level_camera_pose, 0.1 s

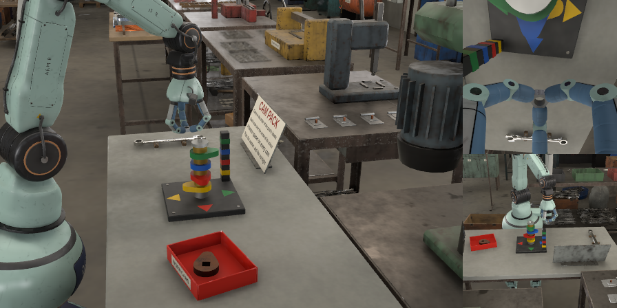R -120 484 1336, 1 100 1, -98 1 21, 14, tips 0 -16 131, 13 7 131, -13 7 131. Base. Camera 640, 0 38 92, 100 0 0
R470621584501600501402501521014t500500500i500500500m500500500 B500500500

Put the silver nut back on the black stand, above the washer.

R474615574501600500404501526001t500505497i493497495m507497495
